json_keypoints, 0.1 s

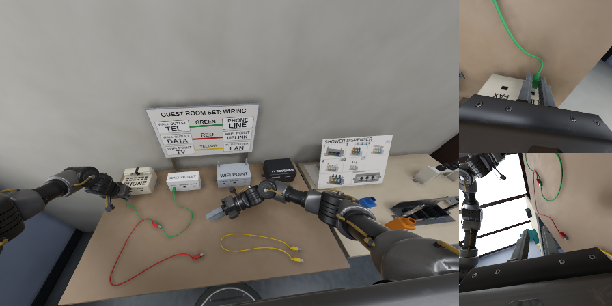R 415 43 968, -24 93 -26, 7 -25 -96, 26. L 594 482 895, 25 0 -97, 1 100 0, 14. Base. Camera 132 -8 1622, 71 -7 -70, -10 -99 0
{"right": {"points": [443.8, -68.7, 999.3, 413.1, 49.2, 989.9, 416.3, 37.5, 945.5]}, "left": {"points": [563.7, 482.0, 1011.4, 594.3, 498.6, 895.3, 593.8, 464.7, 895.3]}, "base": [0.0, 0.0, 0.000]}

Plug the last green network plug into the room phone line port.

{"right": {"points": [443.8, -69.0, 999.2, 413.0, 48.9, 989.9, 416.2, 37.2, 945.5]}, "left": {"points": [572.0, 482.8, 1011.3, 602.5, 492.7, 895.2, 602.2, 472.7, 895.2]}, "base": [0.1, 0.0, 0.000]}
